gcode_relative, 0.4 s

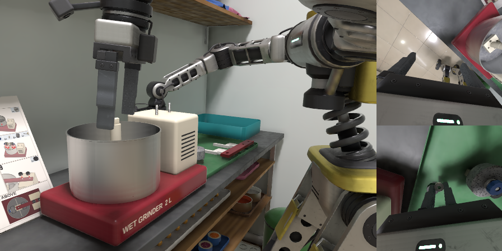R 510 -266 56, 0 0 -100, 20 -98 0, 21. L 421 331 280, 10 1 -100, 10 -100 0, 110. Base. Camera 266 736 348, 13 -97 -20, -99 -13 3

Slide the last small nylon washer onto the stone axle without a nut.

T1 G91 G1 X-87.5 Y-6.6 Z47.5 A0.2 B0.0 C16.6 S0.3
